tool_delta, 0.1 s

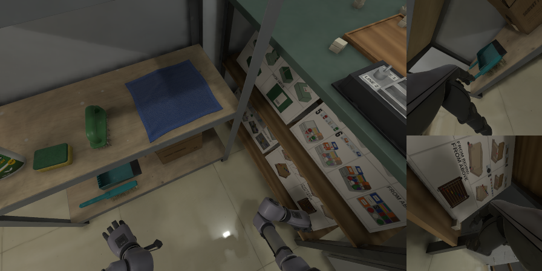R 451 945 0, 40 74 -55, 92 -34 21, 11, tips 15 28 124, 22 65 125, 5 44 74, -11 40 65, -27 37 59. L -303 821 -32, -32 94 -11, 62 12 -78, 96, tips 15 12 123, 26 -105 124, 5 -106 125, -16 -106 122, -40 -102 103. Base. Head -17 64. Camera 1125, 0 90 45, 100 0 0

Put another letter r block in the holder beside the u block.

R508524524498502501495t500506499i499494498m500500499r500500499l500500499 L500500500t500500500r500500500
